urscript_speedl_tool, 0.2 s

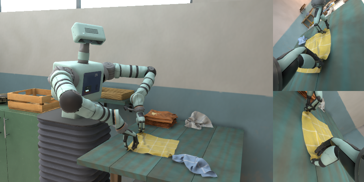R -18 511 1269, 1 100 1, 92 -1 40, 19, tips 12 22 105, 18 54 105, 4 53 105. L 35 486 1468, 0 100 -1, -35 0 94, 0, tips 11 -44 103, 18 -38 103, 3 -42 107. Base. Camera 1324, 0 16 99, 100 -3 0

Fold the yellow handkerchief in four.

speedl(in_tool([0.001, 0.011, 0.000, 0.00, 0.00, 0.00]), a=5) # right
rq_move(225) # right
set_thumb([0.000, 0.016, 0.001]) # right
set_index([0.000, -0.016, 0.000]) # right
set_middle([0.000, -0.016, 0.000]) # right
speedl(in_tool([0.000, 0.000, 0.000, 0.00, 0.00, 0.00]), a=5) # left
rq_move(255) # left
set_thumb([0.000, 0.000, 0.000]) # left
set_index([0.000, 0.000, 0.000]) # left
set_middle([0.000, 0.000, 0.000]) # left
set_base([0.000, 0.000, 0.00])
